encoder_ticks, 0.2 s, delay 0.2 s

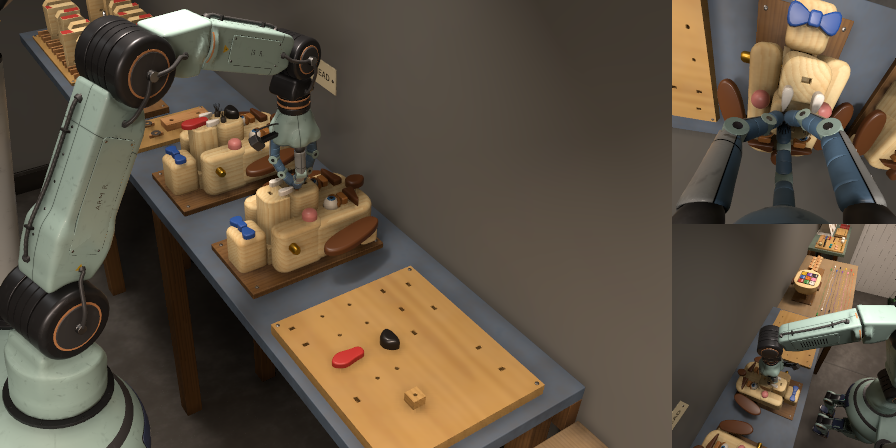R joints -26 15 91 -4 66 -53, 441 204 159, 1 0 -100, 17 99 0, 3, tips 0 -9 146, 8 4 146, -9 5 146. Torso joints 275. Base. Camera -16 -933 957, 35 73 -59, 91 -42 2
1758,2215,3088,2000,2803,1443,3,0,-9,146,8,4,146,-9,5,146,275,0,0,2048

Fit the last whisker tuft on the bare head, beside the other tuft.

1759,2218,3090,2000,2797,1442,0,0,0,141,-5,-3,138,3,-2,139,275,0,0,2048
